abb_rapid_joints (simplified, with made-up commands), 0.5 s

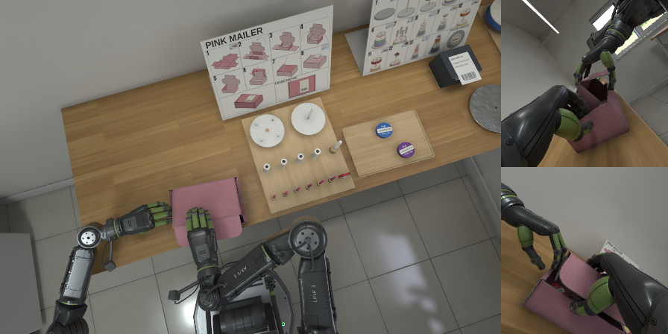R joints 102 10 -102 127 28 -105 112, 442 36 107, 57 4 -82, 82 4 57, 78, tips 16 5 125, 21 98 124, 3 98 124, -13 97 121, -27 90 109. L joints 53 51 -48 89 139 -60 -73, 483 124 77, 7 -69 -72, -5 72 -69, 16, tips 15 -31 124, 21 -62 125, 4 -62 125, -12 -62 121, -28 -64 109. Torso joints 322. Base. Camera 376 -121 1050, 22 -4 -97, -21 -98 0
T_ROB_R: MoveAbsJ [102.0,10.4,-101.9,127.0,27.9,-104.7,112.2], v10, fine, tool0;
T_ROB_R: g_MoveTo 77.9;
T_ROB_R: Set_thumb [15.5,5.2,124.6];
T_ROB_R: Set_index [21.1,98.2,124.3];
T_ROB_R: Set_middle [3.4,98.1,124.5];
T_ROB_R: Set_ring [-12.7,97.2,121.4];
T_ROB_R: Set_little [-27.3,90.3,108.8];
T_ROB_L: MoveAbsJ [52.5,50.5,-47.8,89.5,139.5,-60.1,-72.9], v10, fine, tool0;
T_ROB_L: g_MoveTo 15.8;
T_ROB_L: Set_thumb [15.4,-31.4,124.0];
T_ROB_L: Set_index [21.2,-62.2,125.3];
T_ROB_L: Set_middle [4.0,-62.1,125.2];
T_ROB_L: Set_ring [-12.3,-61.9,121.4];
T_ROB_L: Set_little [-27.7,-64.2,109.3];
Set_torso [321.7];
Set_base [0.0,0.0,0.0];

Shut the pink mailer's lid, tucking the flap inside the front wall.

T_ROB_R: MoveAbsJ [103.9,12.0,-95.2,128.6,38.7,-105.5,109.9], v60, fine, tool0;
T_ROB_R: g_MoveTo 85.6;
T_ROB_R: Set_thumb [15.9,-0.5,124.4];
T_ROB_R: Set_index [20.9,102.3,123.9];
T_ROB_R: Set_middle [3.6,102.9,124.3];
T_ROB_R: Set_ring [-12.7,102.1,121.3];
T_ROB_R: Set_little [-27.3,94.9,107.0];
T_ROB_L: MoveAbsJ [52.4,50.4,-48.8,89.3,138.5,-60.3,-72.4], v20, fine, tool0;
T_ROB_L: g_MoveTo 0.5;
T_ROB_L: Set_thumb [15.5,-31.3,124.0];
T_ROB_L: Set_middle [4.6,-47.7,119.7];
T_ROB_L: Set_ring [-12.3,-63.0,121.5];
Set_base [0.0,0.1,0.0];
